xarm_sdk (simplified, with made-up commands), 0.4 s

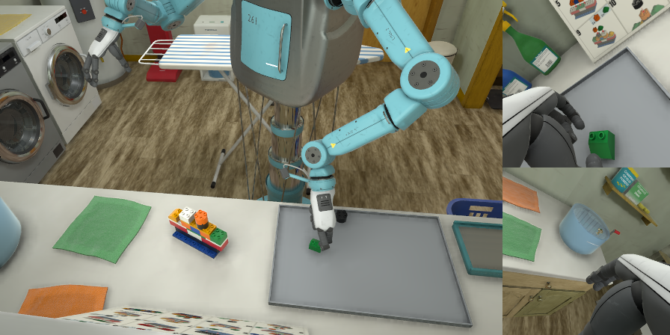R 476 -308 282, 0 0 -100, 100 0 0, 96, tips 15 -12 123, 21 106 124, 4 106 125. L 350 429 39, 0 0 -100, -57 -82 0, 24, tips 16 -20 106, 16 -74 108, 7 -44 74. Base. Camera 823 729 794, -48 -56 -68, -73 68 -5
right.set_servo_cartesian([475.9, -308.3, 281.8, -180.0, 0.0, 90.0])
right.set_gripper_position(850)
right.move_thumb(15.0, -12.0, 123.1)
right.move_index(21.2, 105.6, 124.3)
right.move_middle(4.0, 106.3, 125.3)
left.set_servo_cartesian([350.4, 429.3, 38.5, -179.9, 0.0, -34.7])
left.set_gripper_position(210)
left.move_thumb(16.4, -19.9, 106.4)
left.move_index(16.5, -73.7, 107.7)
left.move_middle(6.7, -43.6, 73.7)
base.move(0.0, 0.0, 0.0)

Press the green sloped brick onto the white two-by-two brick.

right.set_servo_cartesian([476.0, -308.2, 282.2, -180.0, 0.0, 90.0])
left.set_servo_cartesian([353.0, 429.8, 43.4, -179.8, -0.4, -70.2])
left.set_gripper_position(212)
left.move_thumb(16.4, -19.5, 106.3)
left.move_index(17.1, -73.5, 107.5)
base.move(-0.1, 0.1, 0.0)
